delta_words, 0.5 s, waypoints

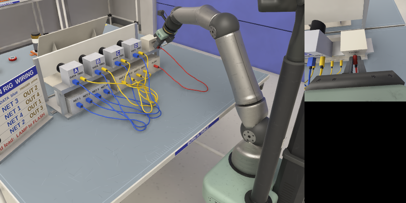R 11 577 1415, -44 80 41, 68 0 73, 13. Base. Camera 752, -1 54 84, 100 2 0

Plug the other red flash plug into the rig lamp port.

R left 7 away 5 tipaway 0 close 12 B500500500
